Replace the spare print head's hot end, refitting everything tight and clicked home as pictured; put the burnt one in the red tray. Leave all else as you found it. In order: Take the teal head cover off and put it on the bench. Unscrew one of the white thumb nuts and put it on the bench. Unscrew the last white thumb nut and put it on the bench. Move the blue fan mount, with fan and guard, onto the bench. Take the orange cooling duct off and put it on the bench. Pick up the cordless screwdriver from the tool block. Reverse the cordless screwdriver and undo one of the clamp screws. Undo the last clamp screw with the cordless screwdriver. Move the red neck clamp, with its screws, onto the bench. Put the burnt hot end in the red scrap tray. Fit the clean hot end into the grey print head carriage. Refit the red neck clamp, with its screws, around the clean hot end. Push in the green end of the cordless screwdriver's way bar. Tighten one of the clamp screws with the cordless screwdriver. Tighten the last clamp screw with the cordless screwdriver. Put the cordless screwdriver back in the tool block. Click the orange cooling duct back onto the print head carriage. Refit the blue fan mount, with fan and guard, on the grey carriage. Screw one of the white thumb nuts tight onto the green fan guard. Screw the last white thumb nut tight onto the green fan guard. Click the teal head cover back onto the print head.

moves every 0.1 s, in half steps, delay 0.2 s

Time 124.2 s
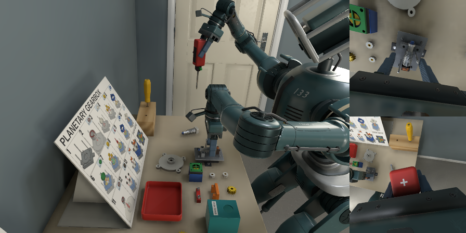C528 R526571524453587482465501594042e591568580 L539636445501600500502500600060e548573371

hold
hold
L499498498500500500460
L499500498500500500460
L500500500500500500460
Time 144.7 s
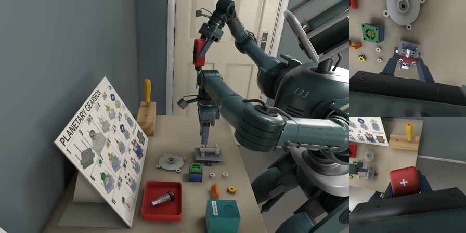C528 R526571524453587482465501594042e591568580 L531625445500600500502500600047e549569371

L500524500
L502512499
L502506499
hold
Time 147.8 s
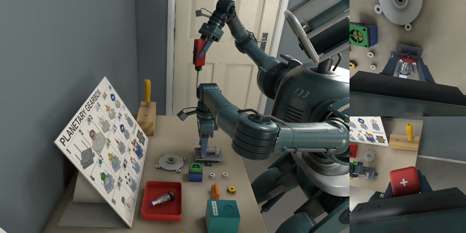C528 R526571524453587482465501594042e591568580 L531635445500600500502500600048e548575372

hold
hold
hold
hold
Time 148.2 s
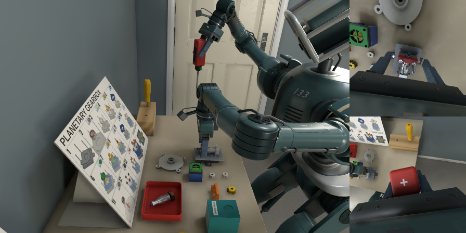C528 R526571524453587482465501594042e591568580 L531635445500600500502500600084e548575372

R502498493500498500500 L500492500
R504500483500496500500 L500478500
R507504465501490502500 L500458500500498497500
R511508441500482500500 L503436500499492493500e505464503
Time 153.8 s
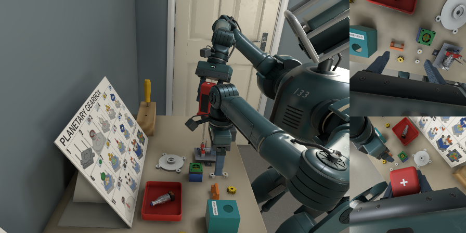C528 R528591447477586455411500546042e556545545 L536621407501600500501500600088e567575339

hold
hold
R501502502
R500506503
R500510503
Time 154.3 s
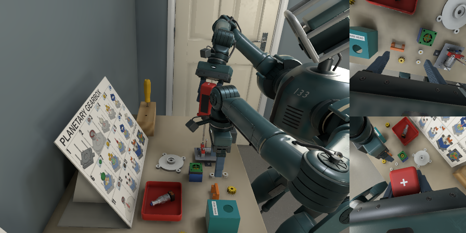C528 R529591447477586455411500546042e556545545 L536622406500600500502500600088e567576338

R500510500499500498500
R500510500
R501512502
R503514500 L502500499
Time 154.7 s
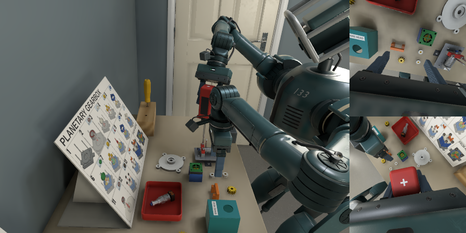C528 R528593447477586455411500546042e556546545 L536622406500600500502500600088e567575338

R502518499
R499520498
hold
hold
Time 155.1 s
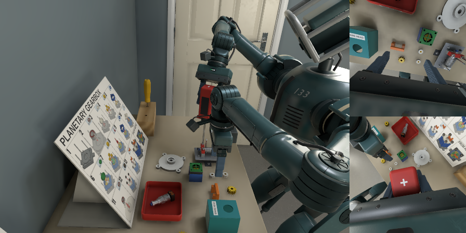C528 R529593447476586454411500546042e556546546 L537622406500600500502500600088e567575338

hold
hold
hold
hold
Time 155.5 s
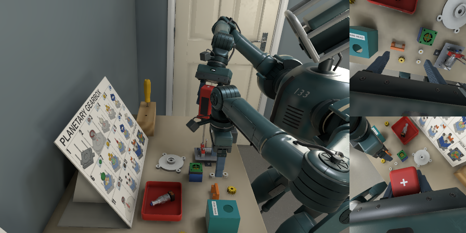C528 R529593447477586454411500546042e556546546 L537622406500600500502500600088e567576338

hold
hold
hold
hold
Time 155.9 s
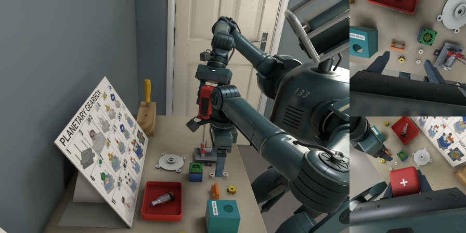C528 R529593447477586454411500546042e556546546 L537622406500600500502500600088e567576338

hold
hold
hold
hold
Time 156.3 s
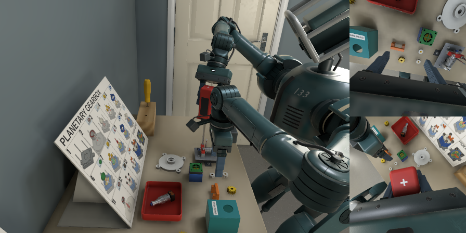C528 R529594447477586454411500546042e556546546 L537622406500600500502500600088e567576338

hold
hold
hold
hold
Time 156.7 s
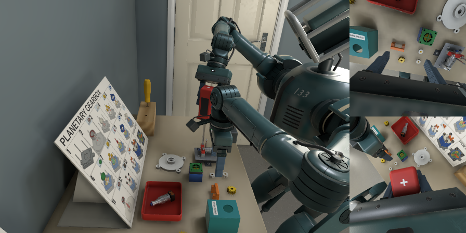C528 R529594447477586454411500546042e556546546 L537622406500600500502500600088e567576338

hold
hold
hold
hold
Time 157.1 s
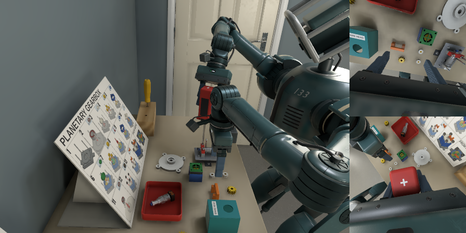C528 R528594447477586454411500545042e555547546 L537622406500600500502500600088e567576338

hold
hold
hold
R500512500
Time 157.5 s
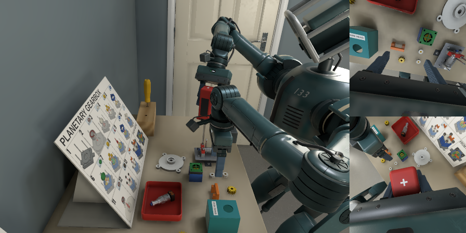C528 R529594447477586454411500545042e555547546 L537622406500600500502500600088e567575338

hold
hold
hold
hold
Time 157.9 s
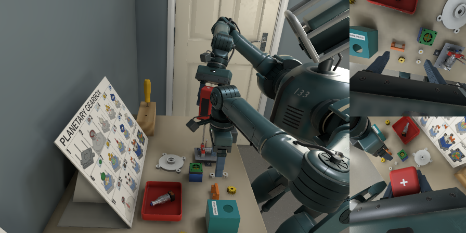C528 R529594447477586454410499543042e555547546 L537622406500600500502500600088e567575338

hold
R500504500500500497500
R500496500500498497500
R500492500
R503488500
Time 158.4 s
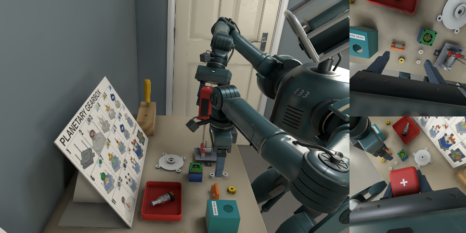C528 R529594447478586454410500543042e555547546 L537622406500600500502500600088e567576338

R503480500
R500480497
R498484486
R499486474e495484475
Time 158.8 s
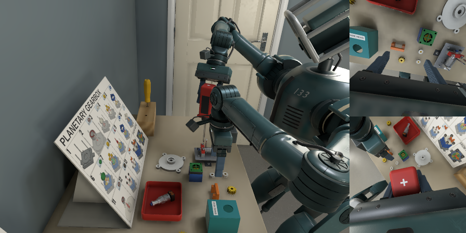C528 R529591447479586454410501543042e555547546 L537622406500600500502500600088e567575338

R500492469e494482468
R500500469
R499504480
R499504490
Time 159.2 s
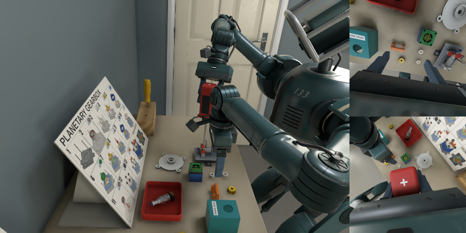C528 R529590441479586454410500543042e554544541 L537622406500600500502500600088e567575338

R500502497
R502500499500498500500
hold
hold
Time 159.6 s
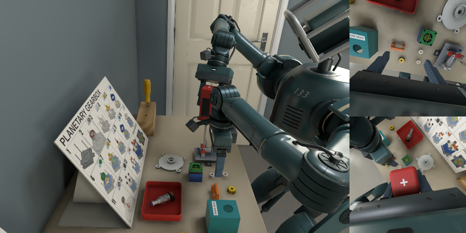C528 R528590439479586454410500543042e553543538 L537622406500600500502500600088e567575338

R498504501
R498508501
R498510501
R500510500
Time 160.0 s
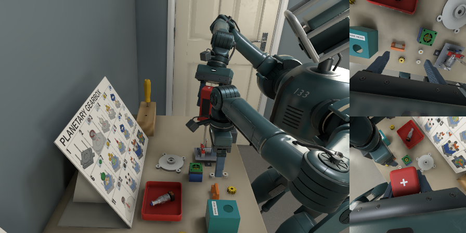C528 R528591439479586454409500542042e553544538 L537622406500600500502500600088e567575338

R500510500
R500512500
R500514500
R500518500
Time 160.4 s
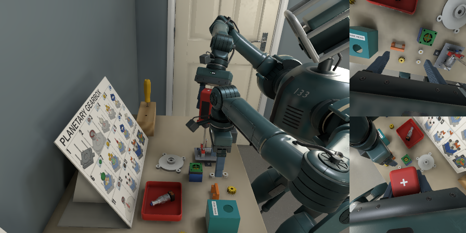C528 R528593439479586454409501542042e552545538 L537622406500600500502500600088e567575338

R498520501
hold
hold
hold
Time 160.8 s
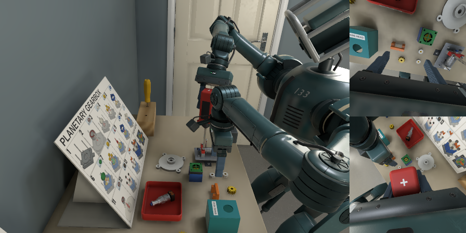C528 R528593439479586453409500542042e552545539 L537622406500600500502500600088e567575338

hold
hold
R499518498
hold
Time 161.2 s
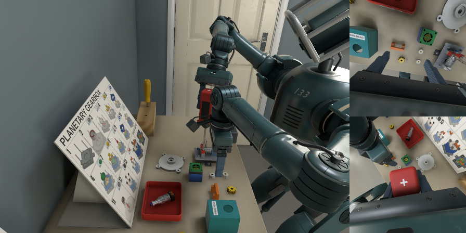C528 R528593439479586453409500542042e552545539 L537622406500600500502500600088e567576338

hold
hold
hold
hold
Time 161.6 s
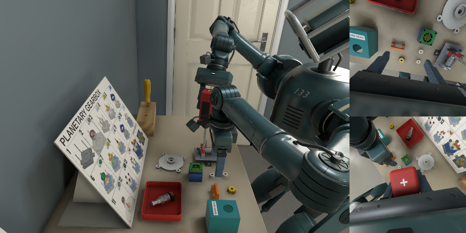C528 R528594439479586454409500542042e552545538 L537622406500600500502500600088e567576338

hold
hold
hold
hold
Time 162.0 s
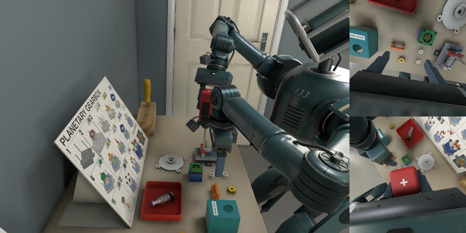C528 R528594439479586454409500542042e552545538 L537622406500600500502500600088e567576338

hold
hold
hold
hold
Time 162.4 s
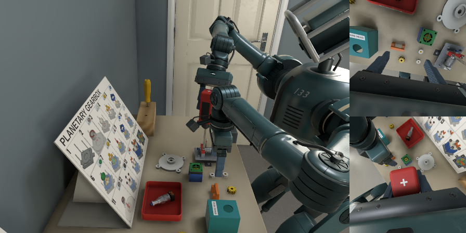C528 R528594439479586454409500542042e552545538 L537622406500600500502500600088e567575338

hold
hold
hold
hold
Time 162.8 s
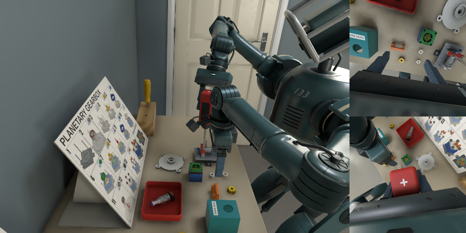C528 R528594439479586453409500542042e552545538 L537622406500600500502500600088e567575338

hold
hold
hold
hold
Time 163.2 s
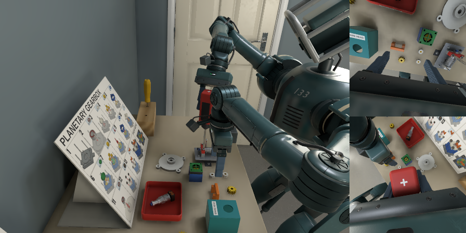C528 R528594439479586453409500541042e552545538 L537622406500600500502500600088e567575338

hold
R497512500502506499500
hold
hold
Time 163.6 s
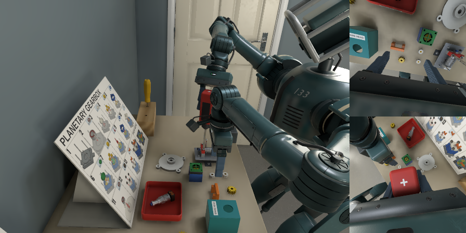C528 R528594439479586453408500540042e552545539 L537622406500600500502500600088e567575338

hold
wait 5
R498504501502500499500 L499496498500500500472
R498496501502498499500 L499490496
R498492501500498500500 L498486486
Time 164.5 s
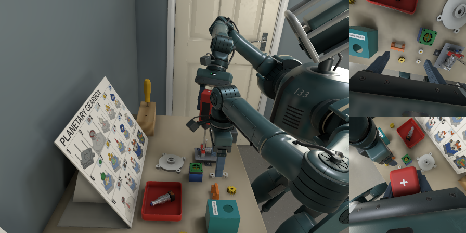C528 R528594439479586453409500541042e552545538 L537622406500600500502500600088e567575338

R501486502 L501488476
R500476500 L502498472
R500470500501502502500 L502510472
R492458506502512499500e516476497 L501528476
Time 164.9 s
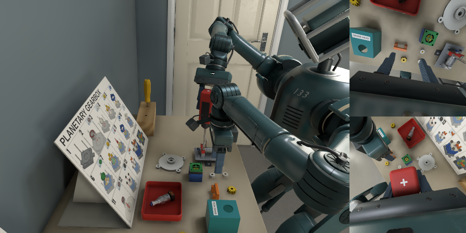C528 R528593439480586453408500540042e552546539 L536619403500600500502500600060e569575337

R482448515500528500500e524466498 L501540483
R459452535500550500500e531464503 L502542490
R434462555500572500500e535462502 L500538497
R423474567500588500500e533460493 L499532498
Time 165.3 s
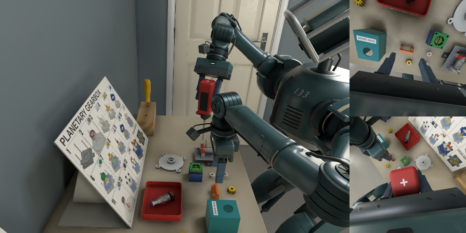C528 R526584441475586456413500549042e555541538 L537625398500600500502500600060e573578333

R423484570501594502500e526460478 L502524499
R426490570501598502500e519462463 L502516499
R430494569500598500500e510468453 L500510500
R432496568500600500500e501476442
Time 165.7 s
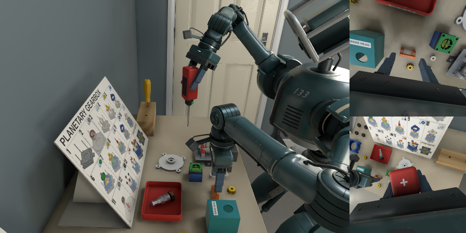C528 R511578455455587479458500591042e562532537 L537632398500600500502500600060e573581332

R436500567503598500500e492486434
R439502567503600500500e482496432
R440504566500600500500e472508429
R439506567500598500500
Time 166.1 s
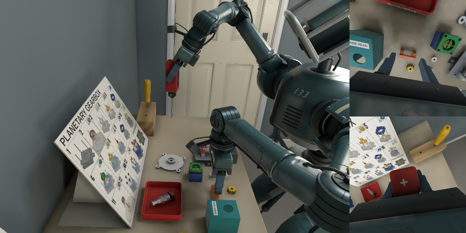C528 R496577470453587515531500595042e562527525 L537633398500600500502500600060e573581332

R439508567502594499500
R444512560503582500500
R450516552503570500500
R461520541500554500500e451572455 L500500500
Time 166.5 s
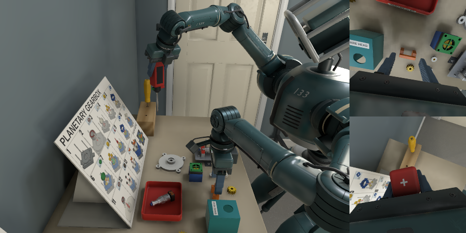C528 R483578485477587543588500548042e554533510 L537633398500600500502500600060e573581332

R470526530500538500500
R483522517503524500500
R494514505503514500500
R498506501
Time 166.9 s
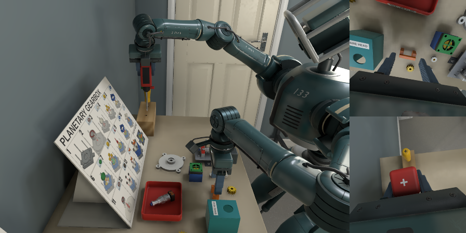C528 R475583495497587549600500507042e543547500 L537633398500600500502500600060e573582332

hold
R501500502
hold
hold
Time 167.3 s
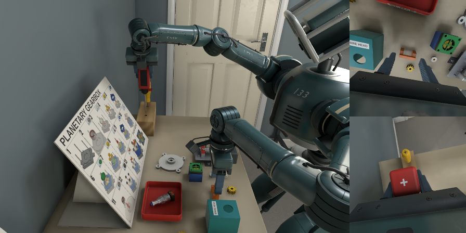C528 R474585496500587550600500501042e542551497 L537633398500600500502500600060e573581332

R502506499 L500506500
R502516499 L502512499
R500522497 L502520499
R502526499 L500526500
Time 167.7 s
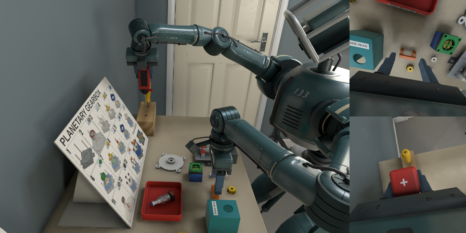C528 R474586496500587550600500501042e542550498 L537633398500600500502500600060e573582332

R502536499 L500526500
R500546500 L501522502
R500550500 L500514500
R502546499 L500508500
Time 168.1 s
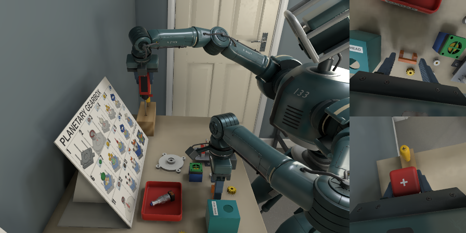C528 R474592496500587550600500501042e541551501 L537639398500600500502500600060e573584332

R502534499498502501500
R500520500
R500508500
hold
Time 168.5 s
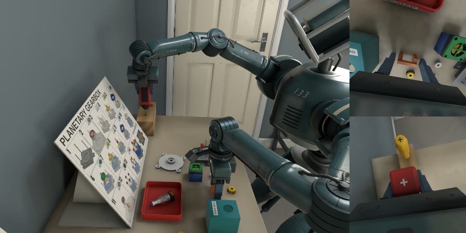C528 R474603496500587550600500500042e540553504 L537641398500600500502500600060e573585332

hold
hold
hold
hold
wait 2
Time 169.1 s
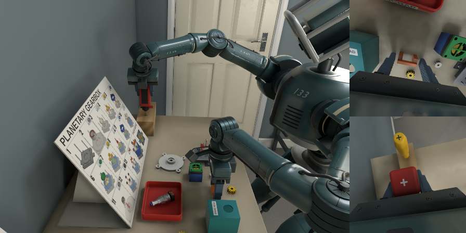C528 R474604496500587550600500500042e540554504 L537641398500600500502500600060e573585332

R499498498500500500528 L500500500500500500483
hold
hold
hold
hold
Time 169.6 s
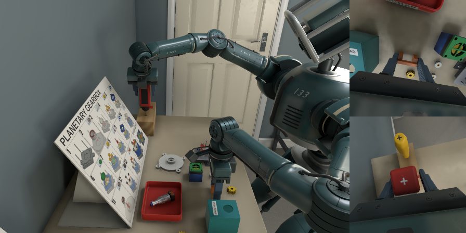C528 R474603496500587550600500500061e540554504 L537641398500600500502500600046e573585332

hold
R502496499 L500494500
R500490494 L500482500
R501476486 L500462503e500476500
R501460476 L502440509
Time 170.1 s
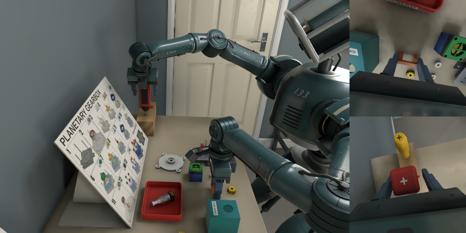C528 R474603496500587550600500500070e540554504 L537640398500600500502500600045e573585332

R501448470 L506432529
R500446469 L512436558
R502444472 L515452584
R508444478 L519470597
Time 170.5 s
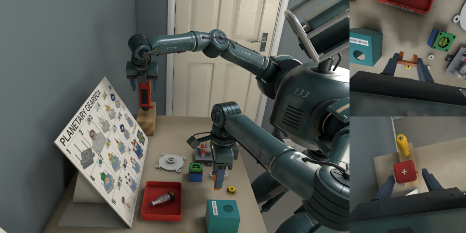C528 R474595491500587549600500500070e541553498 L537629401500600500502500600045e572579334

R519448489 L519486597e444478570
R534456500 L519496591e451482570
R545462510 L518502587e457488570
R551470514 L517508585
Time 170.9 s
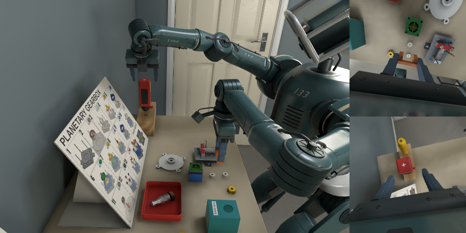C528 R476583486500587549600500500070e542553490 L541621420500600499502501600045e559573348

R551480517500500500500 L514514579
R542488519 L513520562
R533494514 L509526542
R521496509502500499500 L504524520503500500500
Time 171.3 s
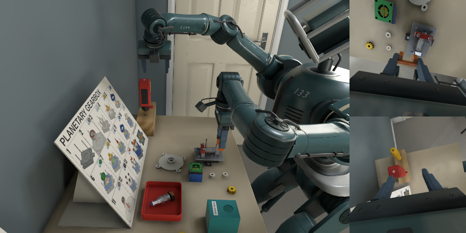C528 R487577489500587550600500500070e548539503 L546623439500600499502501600046e551572364

R512498505 L501518507
hold
R501500502 L500502500
hold
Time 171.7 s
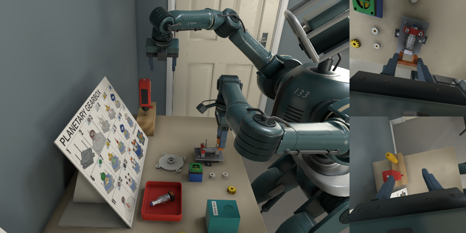C528 R492576491500587550600500501070e551536509 L547628445500600500501500600045e548574369

hold
L500500500500500500490
hold
L499500498
hold
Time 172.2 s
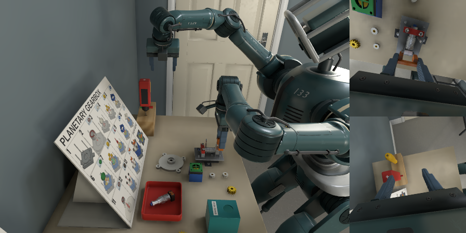C528 R492576491500587550600500500070e551535509 L547628445500600500502500600045e548574369

hold
L500508500
L500514500
L500520500
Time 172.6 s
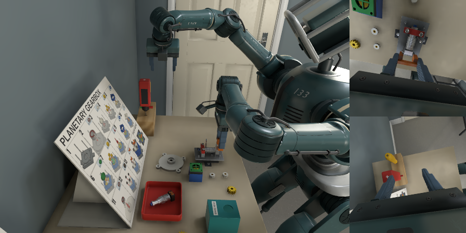C528 R492576491500587550600500500070e551536509 L547628445500600500502500600045e548574369

L502522499
L503522500
L500520500
L500520500
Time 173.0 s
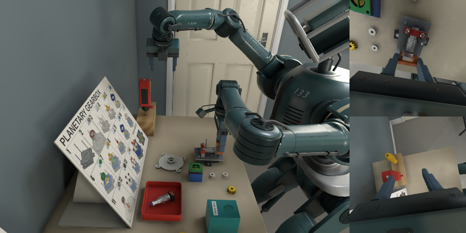C528 R492576491500587550600500500070e551536509 L547632445500600500502500600045e548577369

L500522500
L499520498
L499522498
L499522498
